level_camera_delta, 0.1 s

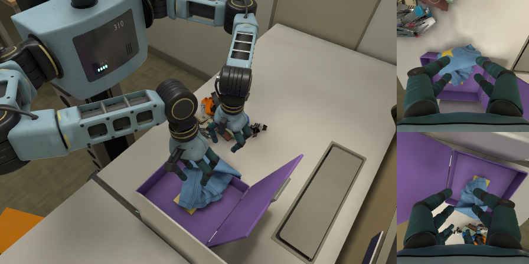R -7 591 365, 17 98 -13, -91 20 37, 35, tips 19 -26 131, 19 26 131, -19 26 131, -19 -25 131. L 84 646 511, 0 100 1, 83 1 -56, 44, tips 19 30 131, 19 -30 131, -19 -30 131, -19 30 131. Base. Camera 1563, 0 77 64, 100 0 0

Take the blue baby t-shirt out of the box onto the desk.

R494520505502496504501t500500500i500500500m500500500r500500500 L501506493499524499500t500500500i500501500m500500500r500500500 B500500500
